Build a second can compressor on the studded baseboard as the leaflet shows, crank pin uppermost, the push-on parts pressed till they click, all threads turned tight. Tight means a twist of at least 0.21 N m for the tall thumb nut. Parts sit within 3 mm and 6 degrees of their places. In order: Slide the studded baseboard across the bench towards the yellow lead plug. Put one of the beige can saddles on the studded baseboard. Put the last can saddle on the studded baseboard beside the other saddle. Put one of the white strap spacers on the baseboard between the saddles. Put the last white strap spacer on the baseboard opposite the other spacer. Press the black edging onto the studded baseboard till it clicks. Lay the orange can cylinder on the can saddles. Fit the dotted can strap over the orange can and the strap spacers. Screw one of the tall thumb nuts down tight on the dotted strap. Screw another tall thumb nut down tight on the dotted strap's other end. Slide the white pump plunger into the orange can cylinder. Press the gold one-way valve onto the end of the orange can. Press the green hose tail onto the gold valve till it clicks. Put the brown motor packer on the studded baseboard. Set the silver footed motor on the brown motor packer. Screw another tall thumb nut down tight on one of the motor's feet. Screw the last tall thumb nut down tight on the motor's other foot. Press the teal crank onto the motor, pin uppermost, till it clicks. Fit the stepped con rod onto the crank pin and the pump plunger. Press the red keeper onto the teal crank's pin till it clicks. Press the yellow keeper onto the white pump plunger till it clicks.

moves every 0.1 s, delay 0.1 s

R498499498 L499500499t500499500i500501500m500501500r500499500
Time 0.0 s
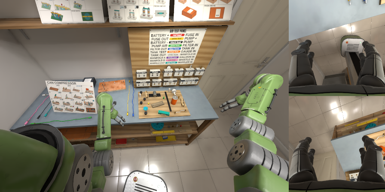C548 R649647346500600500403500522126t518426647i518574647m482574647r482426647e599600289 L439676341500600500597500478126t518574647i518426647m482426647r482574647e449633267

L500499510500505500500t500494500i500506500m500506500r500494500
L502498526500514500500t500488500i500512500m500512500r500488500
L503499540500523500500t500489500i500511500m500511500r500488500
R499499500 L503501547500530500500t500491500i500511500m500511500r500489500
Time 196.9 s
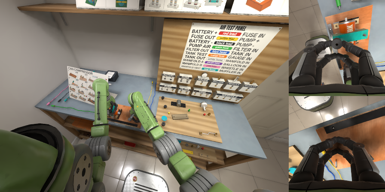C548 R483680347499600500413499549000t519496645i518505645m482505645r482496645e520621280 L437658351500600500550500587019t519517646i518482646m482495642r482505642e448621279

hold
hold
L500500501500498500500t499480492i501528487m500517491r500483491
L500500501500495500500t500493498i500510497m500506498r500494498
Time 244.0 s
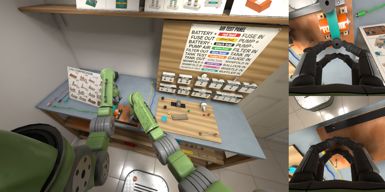C548 R483682347499600500413499548000t519496645i518505645m482505645r482496645e520624280 L440659376500600500417500555020t519518647i518481647m482495642r482508643e447618303

Re501503498 L504501492500558500500t500488496i501516494m500503499r500496499e502500492
Re501512498 L502501491500559500500i501516494e501499492
L500501491499559500500t500489496i501516494e500499491
L498500491499556500500m500503499r500497499
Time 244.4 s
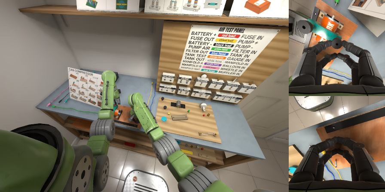C548 R483683347499600500413499548000t519496645i518505645m482505645r482496645e520625280 L442660373500600501487499599020t519518647i518482647m482495643r482508643e448619299

L497500493499545500500i501515495m500502499r500498499
L498501495500531500500t499490496i501514495
L498501498500515500500i501514495
Li501514495m500502499r500498499
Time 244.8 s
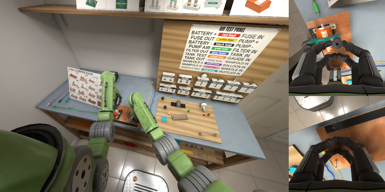C548 R483682347499600500412499548000t519496645i518505645m482505645r482496645e520625280 L441659370500600500550500587021t519518647i518481647m482495643r482508643e448620297

Lt500489496i501515494m500503498r500497498
Lt500488496i501517494m500504498r500496498
Lt500490496i501513495
L500500500500498500500t500497499i500504499m500501500r500499500
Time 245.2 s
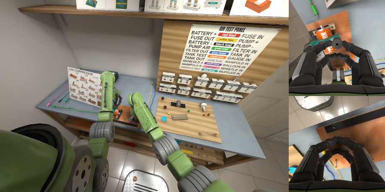C548 R483682347499600500412499548000t519496645i518505645m482505645r482496645e520625280 L441659370500600500553500584020t518518647i518482647m482495643r482508643e447621297

L500500500500496500500t500501500i500499500m500499500r500501500
L500501501500492500500t500501500i500498500m500498500r500502500
L501501502500486500500t500501500i500498500m500498500r500502500
L501500504500477500500t500502500i500497500m500497501r500503501
